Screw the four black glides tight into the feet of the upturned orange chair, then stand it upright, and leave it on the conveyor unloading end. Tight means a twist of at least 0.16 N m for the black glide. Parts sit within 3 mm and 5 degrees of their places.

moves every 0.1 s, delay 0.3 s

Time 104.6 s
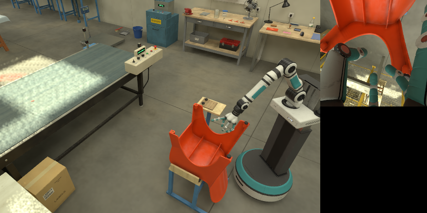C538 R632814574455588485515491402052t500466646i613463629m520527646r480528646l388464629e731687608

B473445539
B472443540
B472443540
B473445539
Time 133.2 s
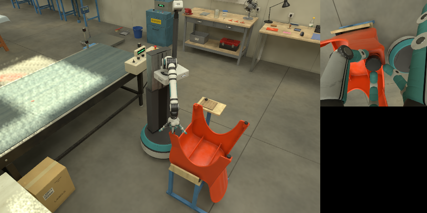C538 R528834589500600500515500599039t500472647i611464631m516522647r484523647l388463630e523718676

R500499501500504500500t500500499r503495500
R500499502499510500500t500502499m498498499r501499500
R500499502499519500500t500508496i501500499m496494496r503496497l499500499
R500499501500533500500t500513494i498501502m493492494r505493495l502501502
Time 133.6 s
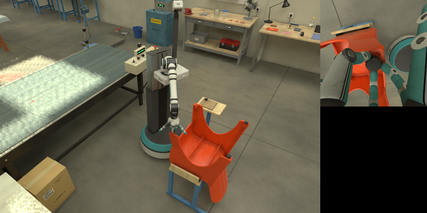C538 R528834589500600500519500598031t500476648i611464631m514519648r487519647l389464631e523718676

R500499501500545500500t500516492i495502505m492489493r506490494l505502505
R500499501500551500500i493502506l507502506
R500498502500552500500i493502506l507502506
R500498502500552500500t500514493i494502504l506502504
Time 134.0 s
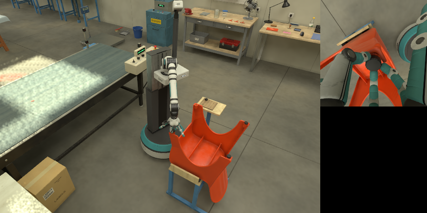C538 R528834589500600500553500585028t500477647i610464632m513518647r488518646l390465632e523718676

R500499502500552500500i496501503l504501503
R500499502500552500500i496501503l504501502
R500498502500552500500i495502503l505501503
R500498502500552500500i499501501l503501502
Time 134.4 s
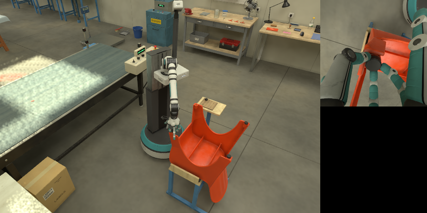C538 R528834589500600500599500515028t500477647i601467639m513518647r487518646l399467639e523718676

R500499502500552500500i500500499l504502502
R500499502500552500500i499500500
R500498502500553500500
R500499502500553500500i495502503l504501502
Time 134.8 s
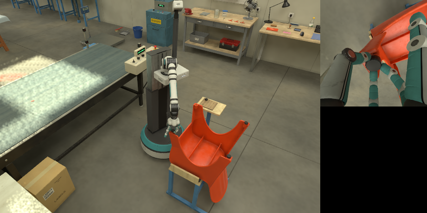C538 R528834589500600500581500441028t500478647i599468641m513518647r487518646l403469642e523718676

R500499502500552500500
R500498502500552500500i495502502l504501502
R500499502500552500500
R500499502500552500500i497501501
